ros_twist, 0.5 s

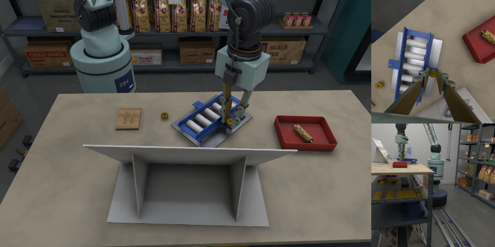R 801 -160 922, 0 0 -100, 99 -16 0, 26. Base. Camera 997 -743 1495, -38 59 -71, 84 55 1

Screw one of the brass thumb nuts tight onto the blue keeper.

twist: {linear: {x: -0.001, y: 0.000, z: 0.001}, angular: {x: -0.01, y: -0.01, z: -1.55}}
gripper: {position: 0.019}
cmd_vel: {linear: {x: 0.000, y: 0.000}, angular: {z: 0.000}}
